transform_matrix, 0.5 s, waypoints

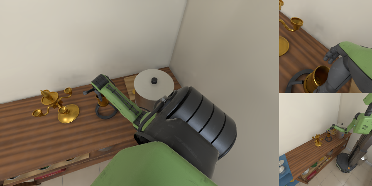R 566 -211 208, 0 13 -99, 93 -37 -5, 78, tips 16 -2 124, 24 91 126, 7 91 125, -10 40 62. Base. Camera 95 -55 838, 35 -44 -83, -78 -63 0
matrix: 0.371 0.929 0.001 0.566 0.921 -0.368 0.129 -0.211 0.120 -0.047 -0.992 0.208; gripper: 0.078; thumb: 0.016 -0.002 0.124; index: 0.024 0.091 0.126; middle: 0.007 0.091 0.125; ring: -0.010 0.040 0.062
base: 0.000 0.000 0.000

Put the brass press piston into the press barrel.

matrix: 0.385 0.923 -0.004 0.566 0.916 -0.381 0.130 -0.211 0.118 -0.054 -0.992 0.244; gripper: 0.076; thumb: 0.015 0.001 0.125; index: 0.023 0.093 0.126; middle: 0.007 0.092 0.125; ring: -0.010 0.040 0.065
base: 0.000 0.000 0.001
